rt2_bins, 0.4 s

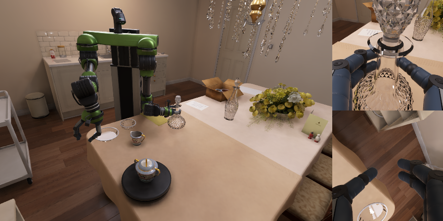R 737 71 243, 20 -36 -91, 24 -88 40, 32, tips 0 -25 146, 12 24 146, -12 24 147. L 193 474 163, -81 55 -20, 56 83 0, 30, tips 0 25 144, 12 -21 146, -12 -23 146. Camera 1352 495 735, -89 -8 -45, -11 99 5

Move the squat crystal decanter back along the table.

0 128 128 128 128 128 128 189 128 128 128 128 128 128 128 128 128 158 97 128 128 127 109 225 128 128 128 128 128 128 128 128 128
